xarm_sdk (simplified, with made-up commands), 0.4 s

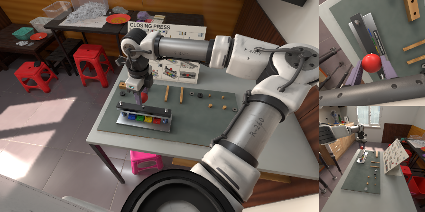R 605 202 972, 0 0 -100, 100 -8 0, 44. Base. Camera 243 22 1414, 60 18 -78, 29 -96 0
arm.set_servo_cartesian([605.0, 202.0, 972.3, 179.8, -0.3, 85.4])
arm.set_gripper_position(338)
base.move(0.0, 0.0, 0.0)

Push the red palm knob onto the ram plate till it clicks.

arm.set_servo_cartesian([605.0, 201.9, 967.6, 179.8, -0.3, 85.3])
arm.set_gripper_position(266)
base.move(0.0, 0.1, 0.0)
